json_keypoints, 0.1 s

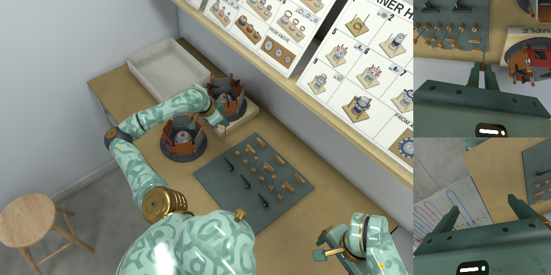R 402 -89 323, 0 0 -100, 0 100 0, 110. L 417 518 209, 54 -6 -84, 8 100 -3, 12. Base. Camera 21 -150 1169, 25 53 -81, 90 -45 -1
{"right": {"points": [402.3, -88.6, 442.8, 401.7, -153.6, 322.8, 401.7, -23.6, 322.9]}, "left": {"points": [351.9, 526.1, 309.7, 418.3, 534.6, 208.9, 415.8, 502.2, 209.7]}, "base": [0.0, 0.0, 0.000]}

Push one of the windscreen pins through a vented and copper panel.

{"right": {"points": [402.2, -88.6, 443.0, 401.7, -153.6, 323.0, 401.7, -23.6, 323.0]}, "left": {"points": [320.9, 569.7, 324.5, 386.4, 572.3, 223.6, 384.9, 552.4, 224.0]}, "base": [0.1, -0.1, 0.000]}
